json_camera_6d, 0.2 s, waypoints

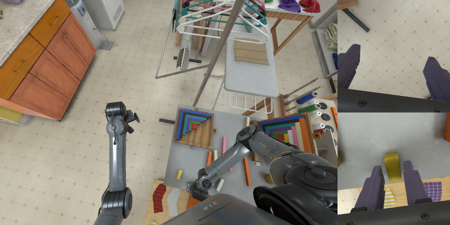R 151 466 833, 0 36 93, 99 14 -6, 31. L -229 65 763, 0 36 93, -91 38 -15, 94. Base. Camera 1863, 0 -36 -93
{"right": {"position": [0.151, 0.466, 0.833], "rotation": [0.156, -0.923, 0.352, 0.988, 0.144, -0.059], "gripper": 0.031}, "left": {"position": [-0.229, 0.065, 0.763], "rotation": [0.406, 0.852, -0.331, -0.914, 0.378, -0.147], "gripper": 0.094}, "base": [0.000, 0.000, 0.000]}

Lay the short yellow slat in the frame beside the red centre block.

{"right": {"position": [0.151, 0.467, 0.836], "rotation": [0.157, -0.919, 0.361, 0.988, 0.145, -0.060], "gripper": 0.000}, "left": {"position": [-0.229, 0.065, 0.763], "rotation": [0.406, 0.852, -0.331, -0.914, 0.378, -0.147], "gripper": 0.094}, "base": [0.000, 0.000, 0.000]}
